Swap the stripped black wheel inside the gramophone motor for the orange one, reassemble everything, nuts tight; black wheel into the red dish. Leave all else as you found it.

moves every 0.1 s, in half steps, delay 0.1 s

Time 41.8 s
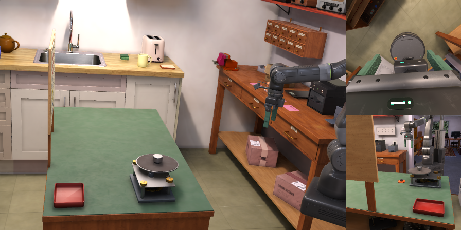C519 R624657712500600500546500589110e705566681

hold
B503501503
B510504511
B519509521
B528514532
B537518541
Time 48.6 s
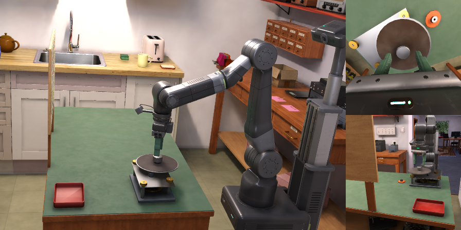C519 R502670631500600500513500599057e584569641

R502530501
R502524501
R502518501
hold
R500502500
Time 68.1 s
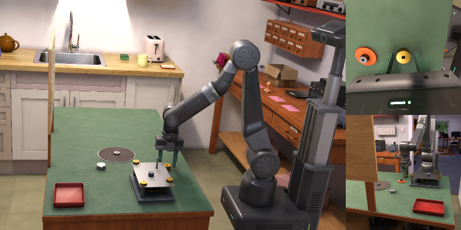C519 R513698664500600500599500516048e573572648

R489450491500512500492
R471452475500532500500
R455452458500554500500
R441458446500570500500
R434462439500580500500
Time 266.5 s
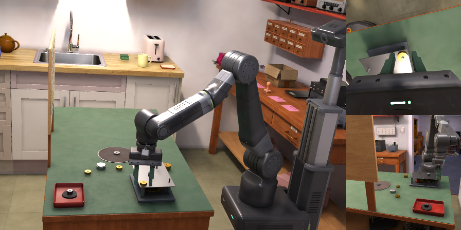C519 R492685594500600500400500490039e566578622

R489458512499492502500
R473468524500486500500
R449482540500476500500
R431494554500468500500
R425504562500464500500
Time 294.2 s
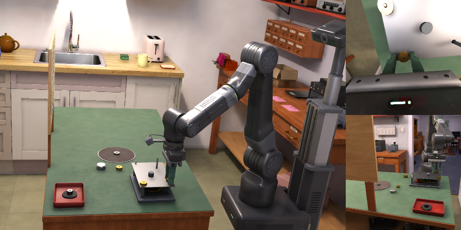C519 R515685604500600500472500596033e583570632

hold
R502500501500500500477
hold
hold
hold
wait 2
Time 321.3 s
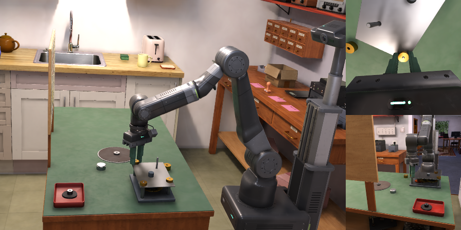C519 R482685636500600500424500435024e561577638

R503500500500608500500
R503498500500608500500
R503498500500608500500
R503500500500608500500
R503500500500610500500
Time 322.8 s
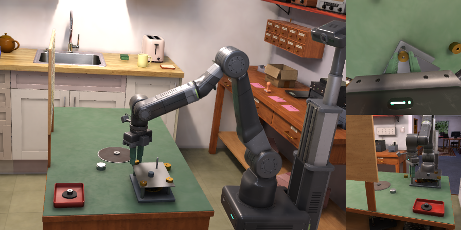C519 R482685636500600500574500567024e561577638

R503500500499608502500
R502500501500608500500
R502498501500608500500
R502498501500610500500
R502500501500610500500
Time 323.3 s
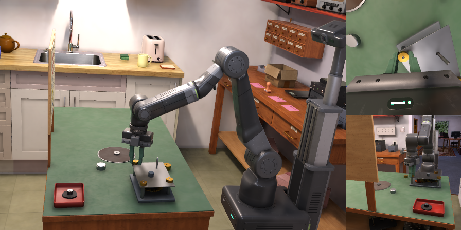C519 R482685636500600500595500470024e561578638

R503500500500608500500
R503500500500600500510
R503500500500562500509
hold
hold
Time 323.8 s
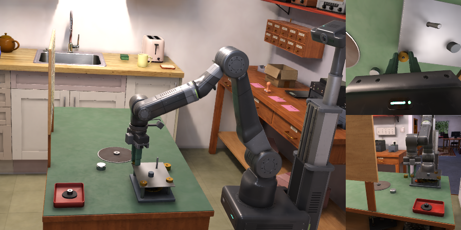C519 R482685636500600500545500411031e561578638

R502498501502494501500
R502498501502462501500
R503498500500426500500
R501498498500412500500
R500498500500410500500
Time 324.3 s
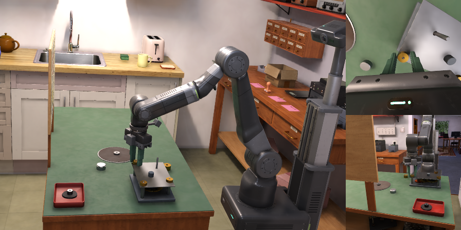C519 R482685636500600501575500434033e561577638

R502498501500410500500
R502498501500410500500
R503498500500408500500
R503498500498408499500
R503498500498410499500
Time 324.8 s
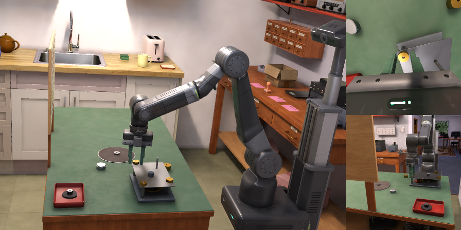C519 R482685636500600500599500515033e561577638

R502500501500410500500
R502500501500410500500
R503498500500416500500
R503498500500448500500
hold
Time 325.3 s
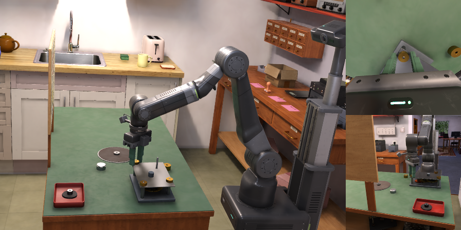C519 R482685636500600500557500582033e561578638

R502498501500498500500
R502498501499500502477
hold
hold
hold
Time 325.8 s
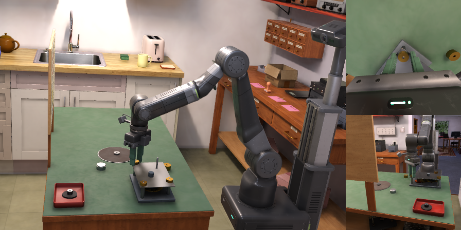C519 R482685636500600500555501584033e561577638

hold
hold
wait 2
R503498500500524500500
R503498500500546500500
R503498500500554500500
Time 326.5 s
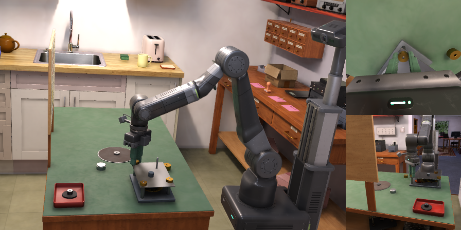C519 R482685636500600500561500579023e561577638

R503498500500554500500
R503498500500554500500
R503498500500554500500
R503498500500554500500
R503498500500554500500
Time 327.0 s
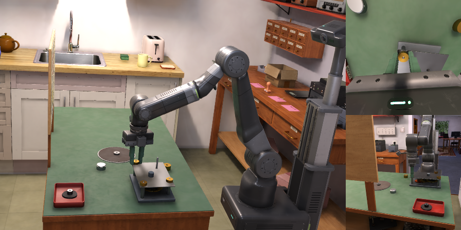C519 R482685636500600500592500539023e561577638

R503498500500554500500
R503498500500556500500
R503498500500556500500
R502498501500552500500
R502498501500540500500
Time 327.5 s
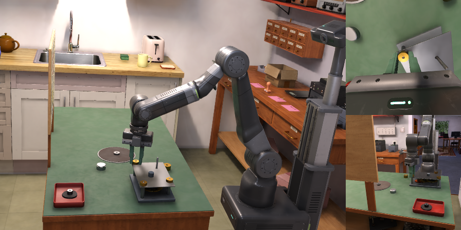C519 R482685636500600500599500488024e561577638

R502498501500500500500
hold
hold
hold
hold
R503498500500500500500
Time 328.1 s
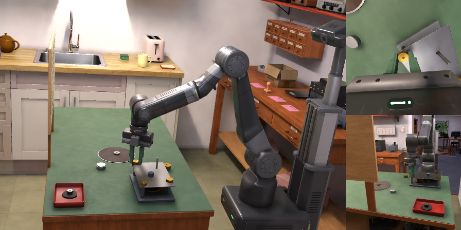C519 R482685636500600500598500478023e561577638

R503498500500516500500
R503498500500532500500
R503498500500526500500
hold
hold
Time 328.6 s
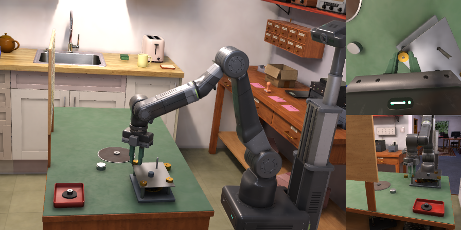C519 R482685636500600500594500465024e561577638

R502498501500504500515
hold
hold
hold
hold
hold
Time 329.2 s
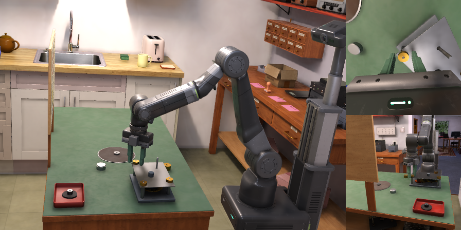C519 R482685636500600500593500464039e561577638

R503500500
hold
hold
hold
R503480500
R503462503499500502513
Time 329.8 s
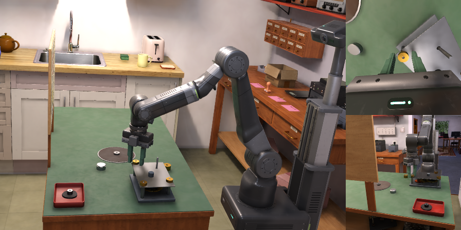C519 R482685636500600500593500464039e561577638

R512460511500492500500
R523472520500482500500
R540490533500468500500
R557504547500456500500
R565514557500448500500
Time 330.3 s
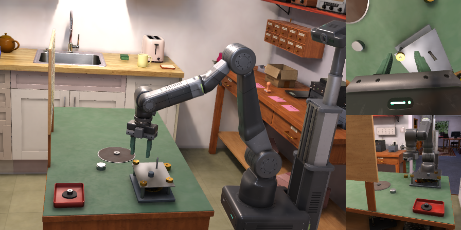C519 R487678640500600500597500477052e568574641

R566524561500444500500
R568532559500444500500
R568534556500444500500
R560536553501450498500
R550538543501458498500
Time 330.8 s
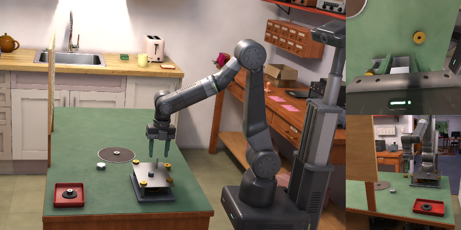C519 R505685656500600499596501529052e578570646

R535534530500470500500
R521526518502484501500
R510514506
R503504500500498500500
hold
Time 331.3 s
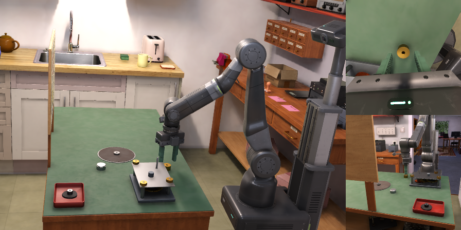C519 R513693664500600500586500551052e578570648

hold
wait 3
R500500500
hold
hold
hold
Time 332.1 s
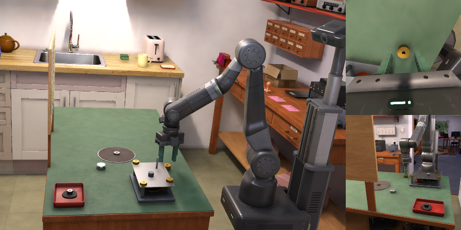C519 R513694664500600500586500551052e578570648

R501510498
R501522498
R502528501
R502526501
R501522498
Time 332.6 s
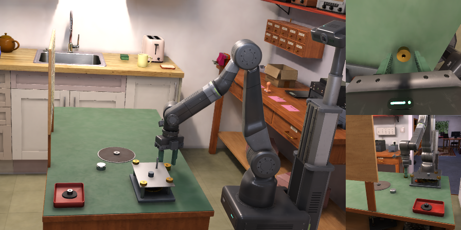C519 R513698664500600500586500551052e575571648

R501516498
hold
R502502501
R500500500500500500467
hold
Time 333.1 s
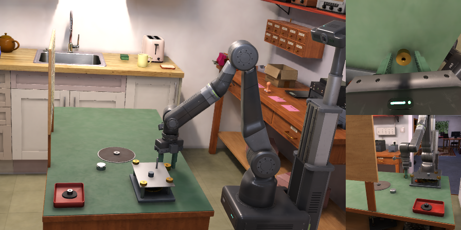C519 R513702664500600500586500551052e571572648

hold
hold
hold
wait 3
R503486500
R503472500
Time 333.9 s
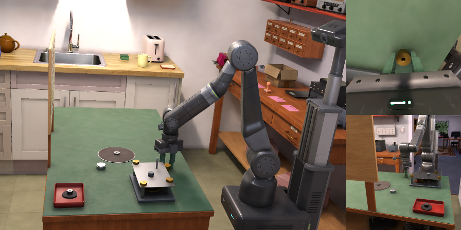C519 R513702664500600500586500551033e571572648

R500450494501498498500
R496428486501492498500
R492418472500478500500
R487418460499466502500
R484426446500456500500
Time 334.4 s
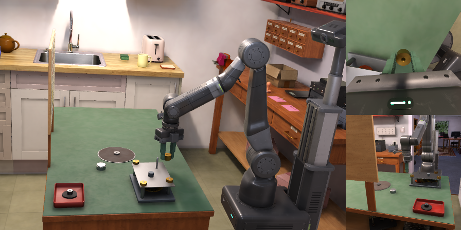C519 R512686660500600500581500558033e582569648

R480436435500448500500
R477448424500442500500
R475460419500438500500
R477478424498440499500
R480494435498446499500
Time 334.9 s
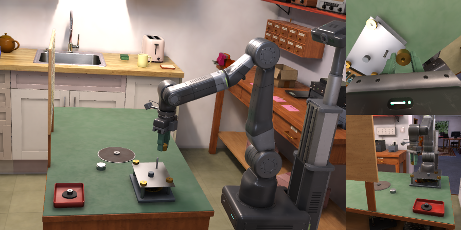C519 R506670642500600501542499591033e588568644

R486508456499462502500
R493516475499480502500
R498510490
R501502498500498500500
hold
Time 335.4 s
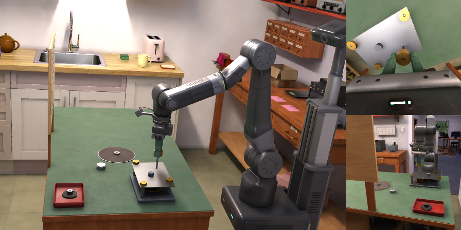C519 R502672631500600500513500599033e583569641

R502498501
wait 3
R502498501
hold
hold
R502500501
R503506503
R502508501
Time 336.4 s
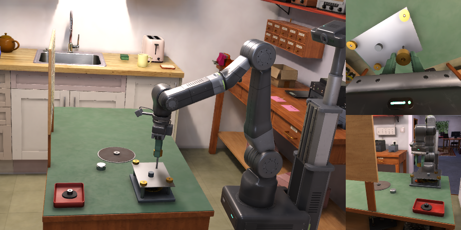C519 R502672631500600500513500599033e583569641

R502508501
R502508501
R502508501
R503510500
R503510500
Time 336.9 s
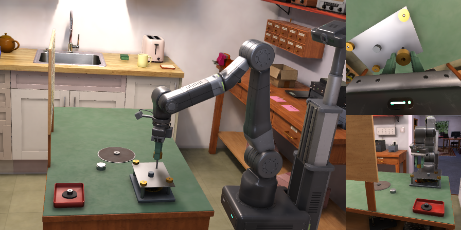C519 R502675631500600500512500599033e582570640

R500508500
R502508501
R502508501
R502508501
R502508501
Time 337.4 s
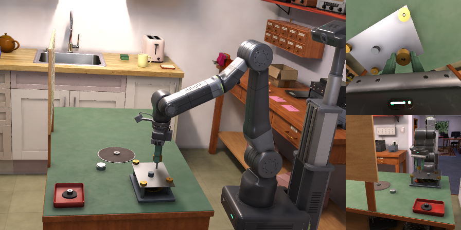C519 R503678631500600500513500599033e581570640

R502508501
R502508501
R502510501
R502510501
R502508501
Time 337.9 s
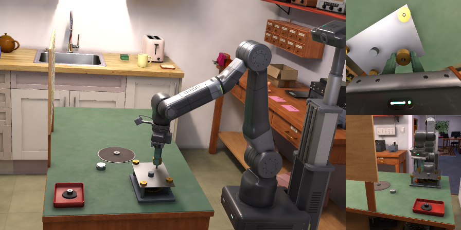C519 R503681631500600500513500599033e579570639

R503508500
R503508500
R500508500
R500508500
R502508501
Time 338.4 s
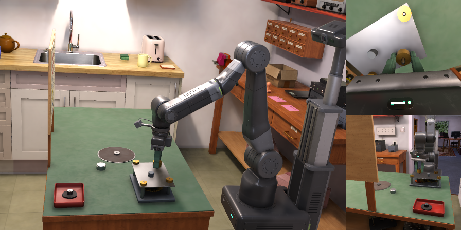C519 R503683631500600500513500599033e577571639

R502508501
R502506501
hold
hold
R503500500500500500515
hold
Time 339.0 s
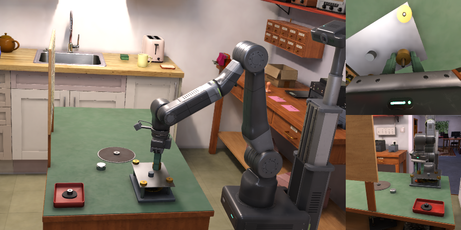C519 R502685631500600500513500599033e576571638

hold
hold
hold
hold
R502478501
R502454501
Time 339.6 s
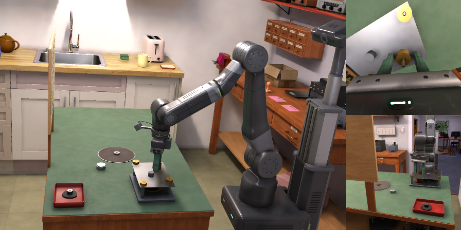C519 R503686631500600500513500599048e576571638

R502440501
R500440503500500500496
R490452515
R475470531
R458490554
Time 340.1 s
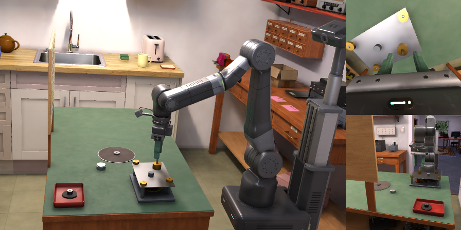C519 R502672632500600500512500599044e583569641

R445504572
R439516582
R439524582
R440528581
R440528578
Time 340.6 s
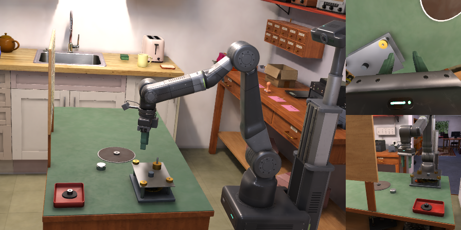C519 R487674651501600500512500599044e569573644

R441532576
R443536578
R444538576
R445540574
R448544571
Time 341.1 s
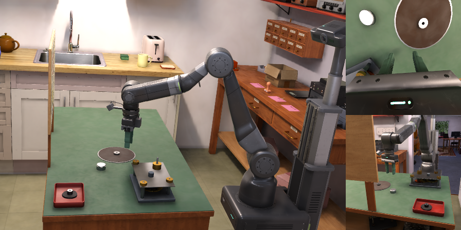C519 R470683673501600500512500599044e550583652

R452546564
R466540545
R483532525
R494516510
hold
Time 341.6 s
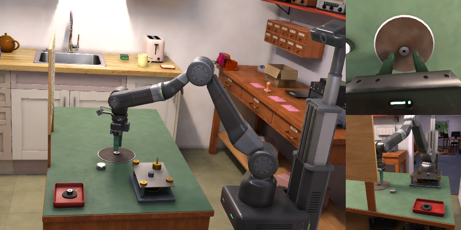C519 R458695688501600500512500599044e536594660

hold
hold
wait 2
R503498497
R504498495
hold
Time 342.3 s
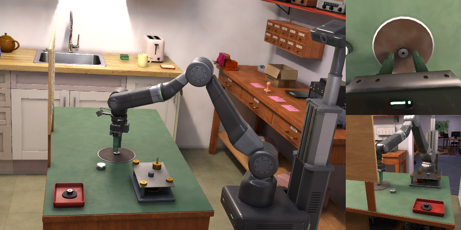C519 R458696688500600500513500599044e536594660

hold
hold
R503510500
R501520498500502500500
R500522500
R501518498
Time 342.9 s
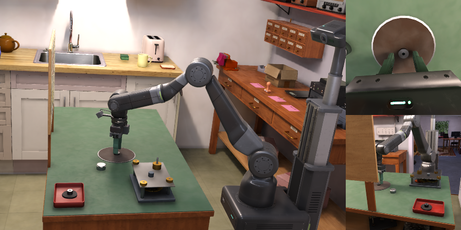C519 R458698688500600500513500599044e535595660

hold
R503500500
R503498500500500500467
hold
R501498498
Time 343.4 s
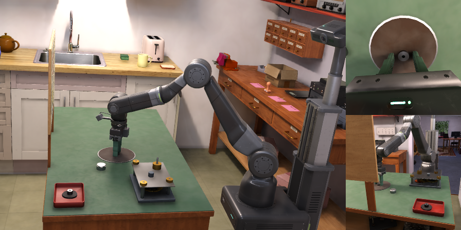C519 R458701688500600500513500599044e534596660

hold
hold
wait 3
R501486498
R503472497
R514450483500500503500
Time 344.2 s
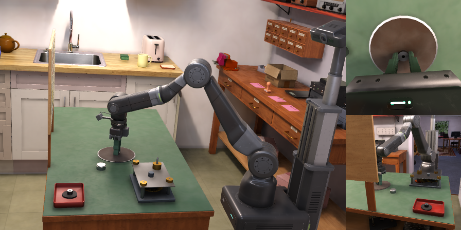C519 R458699688501600500513500599024e534596660

R527432466
R542426446
R554432433
R559438427
R559444424
